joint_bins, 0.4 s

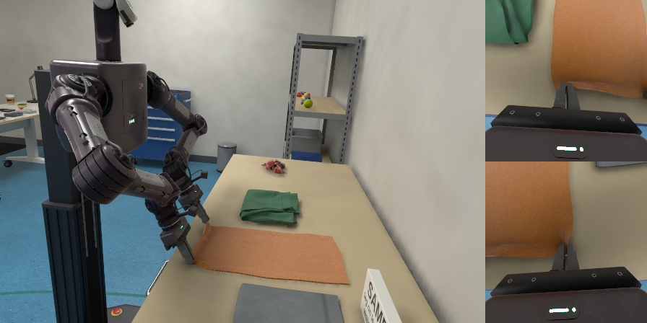R joints 63 46 -114 121 -37 -62 141, 355 -132 818, 46 0 -89, 0 -100 0, 4. L joints 39 45 -102 124 20 -78 79, 351 77 851, 56 0 -83, 0 -100 0, 3. Torso joints 795. Base. Camera 597 -1002 1417, -11 95 -29, 99 13 6

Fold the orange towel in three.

85 144 171 129 144 119 81 0 128 128 128 128 128 128 128 10 128 128 128 128
